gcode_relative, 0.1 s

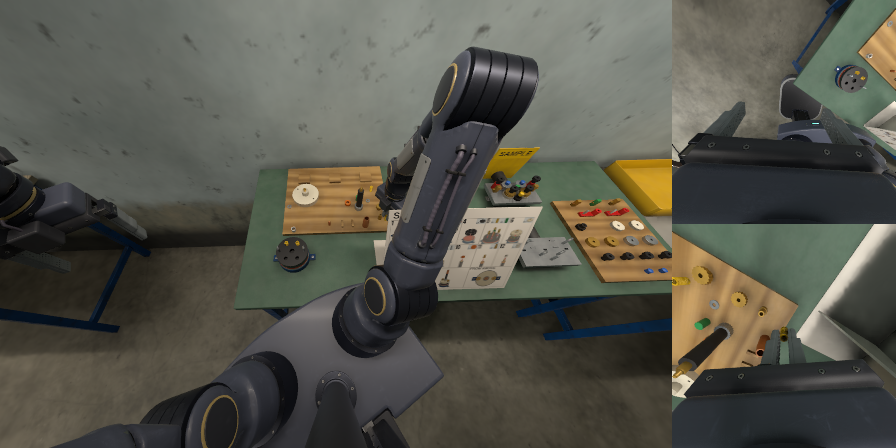R 305 -417 103, 1 0 -100, -100 -8 0, 11. L 384 225 409, 0 0 -100, 0 -100 0, 110. Base. Head -32 59. Camera 31 -36 765, 44 -27 -86, -52 -85 0

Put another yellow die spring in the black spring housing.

T1 G91 G1 X0.0 Y1.0 Z27.4 A0.1 B0.0 C3.0 S0.0
